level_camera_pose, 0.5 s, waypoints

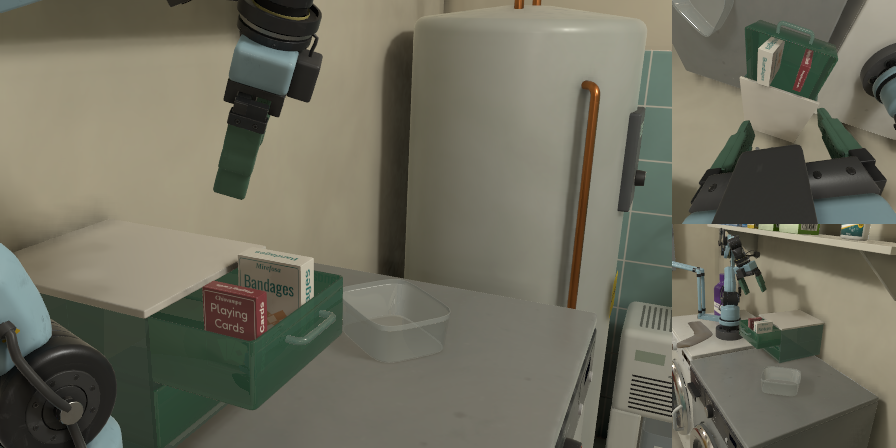R -88 133 662, -28 91 31, -6 31 -95, 91. Camera 451, 0 29 96, 100 -1 0
R478533416472591531494531405091

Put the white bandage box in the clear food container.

R479541421497595531545529416091
